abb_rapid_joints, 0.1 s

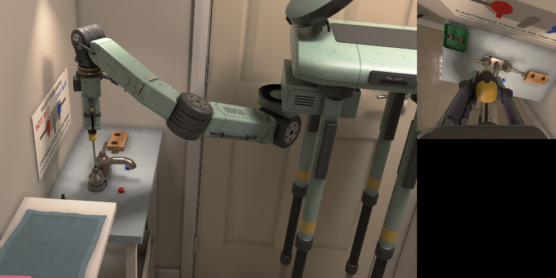R joints -52 109 75 81 73 107 127, 762 84 236, 0 0 -100, 33 -94 0, 31. Torso joints 621. Camera 331 1394 954, 6 -87 -49, -99 -10 6
MoveAbsJ [-51.9,108.9,74.9,80.6,73.1,107.4,127.0], vmax, fine, tool0;
g_MoveTo 30.6;
Set_torso [620.7];

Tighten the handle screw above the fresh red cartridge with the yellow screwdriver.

MoveAbsJ [-51.6,107.0,72.6,81.1,75.2,109.0,154.0], vmax, fine, tool0;
g_MoveTo 21.4;
